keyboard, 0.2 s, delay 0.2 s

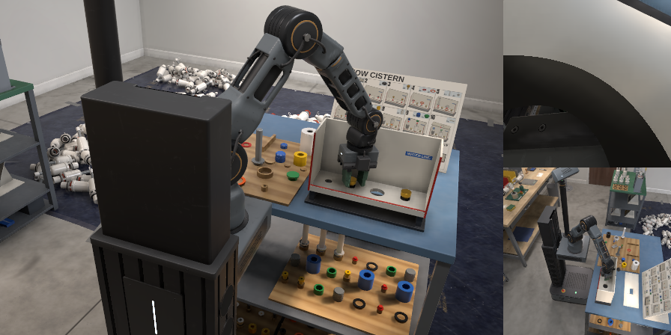R 309 618 1066, 0 100 1, 99 0 14, 34. Base. Camera 701, 2 48 88, 100 -3 0

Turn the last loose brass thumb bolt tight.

> d2 w2 q20 x10
